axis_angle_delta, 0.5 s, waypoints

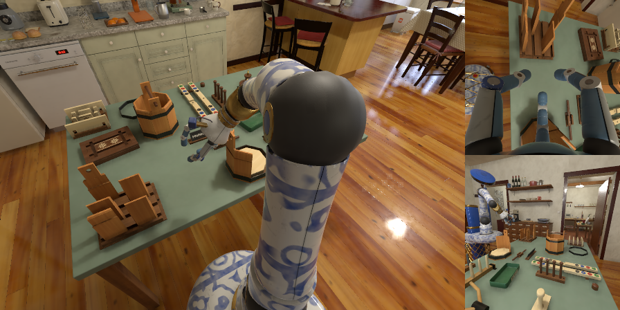R 476 1 267, 29 61 -74, 90 -43 -1, 45, tips 0 -30 147, 27 15 147, -26 15 147. Base. Camera 11 113 730, 61 -33 -72, -47 -88 0

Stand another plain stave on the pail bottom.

position: 0.1 19.0 -1.7; rotation: 0.27 -0.06 0.96 21.3; gripper: 4.5; thumb: 0.0 0.0 0.1; index: 0.0 0.0 0.0; middle: 0.0 0.0 0.0
base: 0.0 0.0 0.0
